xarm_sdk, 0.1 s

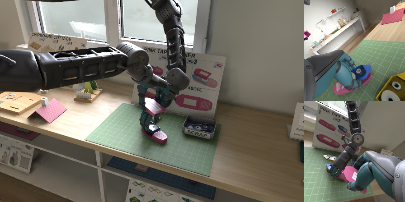R 324 -57 204, -10 6 -99, 46 89 1, 45, tips 15 14 124, 20 74 126, 4 74 125, -12 73 122. L 282 42 41, -12 0 -99, 47 88 -6, 38, tips 16 -19 124, 21 -71 125, 4 -72 125, -12 -71 121. Base. Camera 572 -697 593, -31 82 -48, 93 37 2
right.set_servo_cartesian([324.2, -56.5, 203.7, 179.7, -6.4, 152.4])
right.set_gripper_position(395)
right.move_thumb(15.2, 14.2, 124.3)
right.move_index(20.4, 74.0, 125.6)
right.move_middle(4.1, 73.6, 125.2)
right.move_ring(-11.9, 73.0, 121.7)
left.set_servo_cartesian([281.9, 42.3, 41.1, -176.7, -5.8, 151.8])
left.set_gripper_position(334)
left.move_thumb(15.8, -18.9, 124.2)
left.move_index(20.7, -71.3, 125.5)
left.move_middle(3.7, -71.8, 125.2)
left.move_ring(-12.2, -71.4, 121.4)
base.move(0.0, 0.0, 0.0)

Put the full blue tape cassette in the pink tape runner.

right.set_servo_cartesian([324.2, -56.6, 203.7, 179.7, -6.4, 152.4])
right.set_gripper_position(265)
right.move_thumb(14.9, 38.2, 119.4)
right.move_index(20.0, 60.8, 123.1)
right.move_middle(4.1, 67.1, 123.3)
right.move_ring(-12.3, 69.8, 121.4)
left.set_servo_cartesian([282.4, 42.8, 36.7, -175.6, -5.7, 151.2])
left.set_gripper_position(205)
left.move_thumb(15.6, -33.6, 121.5)
left.move_index(20.7, -61.4, 123.5)
left.move_middle(3.8, -69.3, 124.3)
left.move_ring(-12.9, -69.6, 121.3)
base.move(-0.2, 0.0, 0.0)
